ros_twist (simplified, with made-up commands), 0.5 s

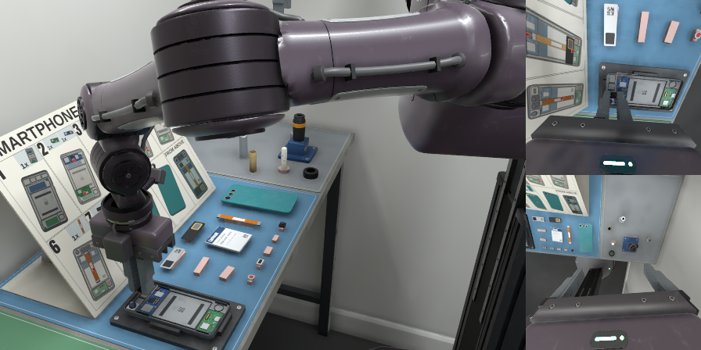R 365 -276 379, 0 0 -100, 0 -100 0, 110. L 514 213 50, 0 0 -100, -98 19 0, 11. Base. Camera 234 730 548, 15 -86 -48, -99 -17 -1

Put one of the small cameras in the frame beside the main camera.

right_twist: {linear: {x: 0.000, y: 0.000, z: 0.000}, angular: {x: 0.00, y: 0.00, z: 0.00}}
right_gripper: {position: 0.110}
left_twist: {linear: {x: 0.010, y: 0.008, z: -0.009}, angular: {x: 0.00, y: 0.00, z: 0.00}}
left_gripper: {position: 0.009}
cmd_vel: {linear: {x: 0.000, y: 0.000}, angular: {z: 0.000}}
